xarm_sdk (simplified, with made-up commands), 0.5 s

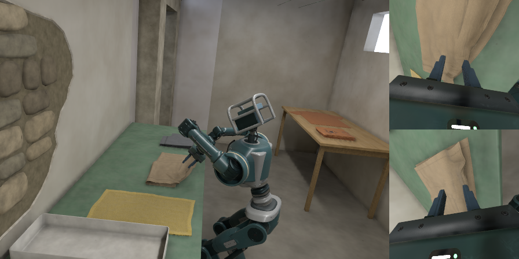R 449 -200 86, 55 25 -80, -77 -22 -60, 38. L 406 28 85, 55 25 -80, -75 -28 -60, 38. Base. Camera -362 1502 866, 43 -85 -31, -87 -47 10
right.set_servo_cartesian([449.3, -199.9, 86.0, -142.9, 4.1, -70.7])
right.set_gripper_position(293)
left.set_servo_cartesian([405.7, 28.4, 85.0, -143.0, 2.0, -67.8])
left.set_gripper_position(292)
base.move(0.0, 0.0, 0.0)

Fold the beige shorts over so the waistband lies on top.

right.set_servo_cartesian([453.9, -197.0, 119.8, -151.3, 3.0, -71.2])
left.set_servo_cartesian([404.8, 34.3, 115.9, -151.5, 1.6, -68.2])
base.move(0.0, -0.1, 0.0)
